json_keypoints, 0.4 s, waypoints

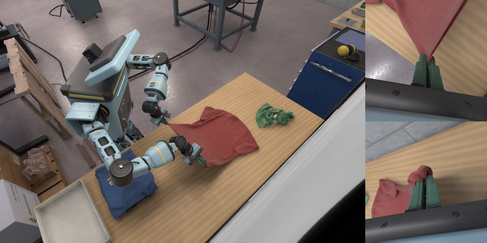R 591 -357 230, 70 -22 -68, -59 -72 -37, 4. L 340 -78 231, 29 20 -94, -48 -82 -32, 3. Base. Camera 521 -803 1207, -5 60 -80, 100 5 -3
{"right": {"points": [506.7, -330.6, 311.4, 597.9, -348.6, 234.5, 583.7, -366.1, 225.6]}, "left": {"points": [305.5, -101.9, 343.1, 334.4, -87.0, 227.1, 345.3, -68.5, 234.4]}, "base": [0.0, 0.0, 0.000]}

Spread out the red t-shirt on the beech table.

{"right": {"points": [510.1, -328.3, 310.5, 599.7, -348.4, 232.7, 588.0, -362.8, 225.4]}, "left": {"points": [308.8, -99.5, 342.6, 337.9, -83.8, 226.8, 347.5, -67.4, 233.1]}, "base": [-0.6, -0.2, -0.001]}
